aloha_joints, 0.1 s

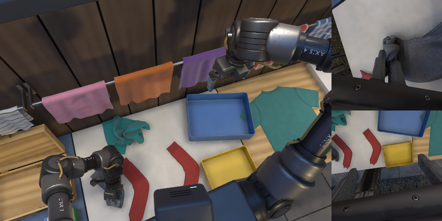R joints -21 142 46 116 -75 47 154, 413 -329 607, 0 0 -100, 0 -100 0, 110. L joints 63 10 -123 83 -74 1 -135, 296 204 32, -46 29 -84, 71 -45 -54, 7. Torso joints 880. Camera 111 17 1284, 38 -17 -91, -39 -92 0
[1.108, 0.170, -2.141, 1.454, -1.300, 0.015, -2.352, 0.06, -0.372, 2.480, 0.801, 2.026, -1.301, 0.816, 2.685, 1.00, 0.880]

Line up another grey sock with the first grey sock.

[1.113, 0.070, -2.223, 1.286, -1.311, 0.179, -2.425, 0.05, -0.374, 2.478, 0.801, 2.029, -1.299, 0.814, 2.688, 1.00, 0.881]
